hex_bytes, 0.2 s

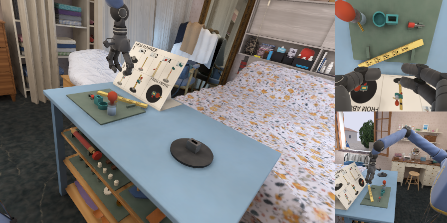R -181 271 912, 8 99 7, -73 1 68, 38, tips 0 -31 159, 15 29 160, -15 29 160. Base. Camera 422, 8 43 90, 98 -18 0

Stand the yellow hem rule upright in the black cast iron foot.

8098048838188279CFC07800800800800800800800800800800800800
